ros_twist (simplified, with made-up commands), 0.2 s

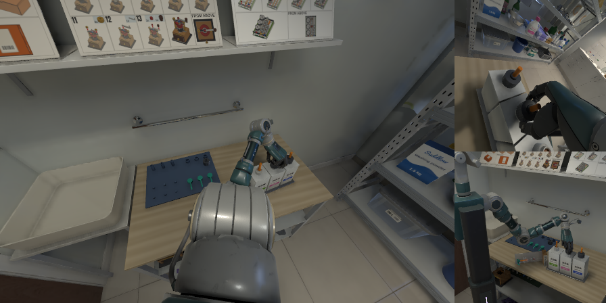R -131 -613 188, 0 1 -100, -91 40 0, 41, tips 17 19 124, 24 75 125, 6 75 126, -10 43 56, -22 42 51. Base. Head -84 45. Camera 58 -86 779, 7 -70 -71, -99 -10 0

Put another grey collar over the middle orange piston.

twist: {linear: {x: -0.001, y: -0.004, z: -0.007}, angular: {x: 0.00, y: -0.04, z: 1.34}}
gripper: {position: 0.045}
thumb: {thumb_x: 0.000, thumb_y: -0.015, thumb_z: 0.000}
index: {index_x: 0.001, index_y: 0.012, index_z: 0.000}
middle: {middle_x: 0.000, middle_y: 0.011, middle_z: -0.001}
ring: {ring_x: 0.000, ring_y: 0.000, ring_z: 0.000}
little: {little_x: 0.000, little_y: 0.000, little_z: 0.000}
cmd_vel: {linear: {x: 0.000, y: 0.000}, angular: {z: 0.00}}
head: {pan: 0.00, tilt: 0.00}
